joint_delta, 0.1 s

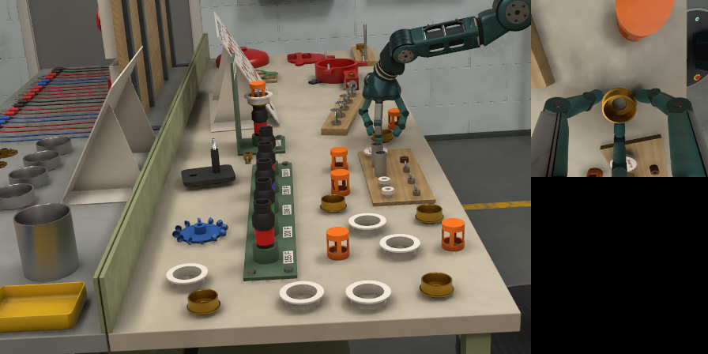R joints 9 6 75 -32 -52 -127, 445 -105 22, 0 0 -100, -66 75 0, 57, tips 0 -37 153, 32 18 153, -32 18 153. Torso joints 811. Base. Camera 763 1870 668, -1 -94 -35, -100 3 -7

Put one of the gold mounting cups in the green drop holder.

R500500500500500500485t500509500i493496500m507496500
